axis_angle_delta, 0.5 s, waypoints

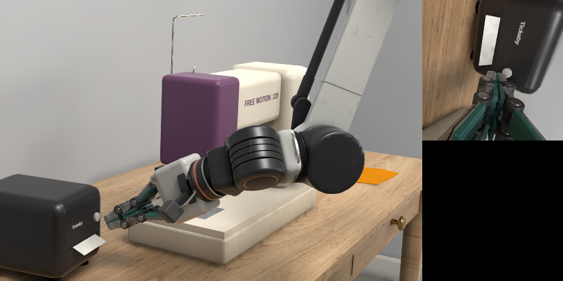R 698 -136 85, 63 -60 -50, 37 -33 87, 0. Camera 857 902 433, -27 -94 -21, -96 27 4

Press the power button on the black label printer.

position: 1.2 -0.8 -0.1; rotation: -0.69 -0.43 0.59 0.1
